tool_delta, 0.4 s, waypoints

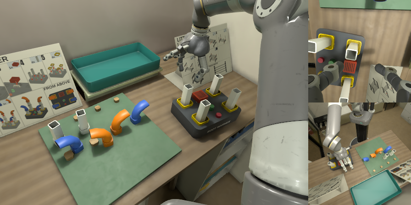R 189 480 711, 0 100 0, -62 0 78, 70, tips 0 -48 176, 30 125 157, 0 45 178, -30 122 160. Camera 706, 5 69 73, 100 -8 0

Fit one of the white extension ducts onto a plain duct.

R643542508500500507501t500499500i500500500m500500500r500504497
